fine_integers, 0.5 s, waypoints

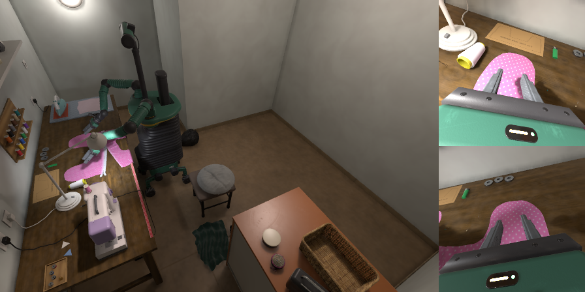R 635 -123 871, 82 5 -56, 7 -100 1, 45. L 653 305 884, 78 15 -60, 17 -99 -3, 45. Base. Camera 288 1906 2211, -37 -65 -67, -89 46 4
63527,-12297,87112,-27542,-1019,-14530,4487,65317,30530,88402,-27215,-2102,-13467,4455,0,0,0

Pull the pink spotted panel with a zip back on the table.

66098,-12149,83540,-27464,-971,-14563,4487,69924,30550,83465,-26825,-2895,-14186,4455,-3,22,-2
